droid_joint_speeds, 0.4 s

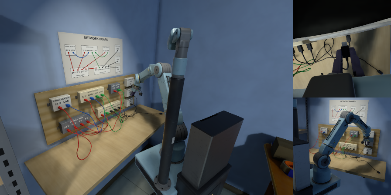R joints 12 29 10 90 -2 46 -44, 665 -21 1057, 39 16 -91, 37 -93 0, 17. Torso joints 505. Base. Camera -395 556 1496, 76 -54 -36, -56 -83 6

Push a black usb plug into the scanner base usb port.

[0.02, 0.01, 0.02, -0.02, 0.00, 0.02, -0.04, 1.00, 0.000, 0.000, 0.000, 0.000]
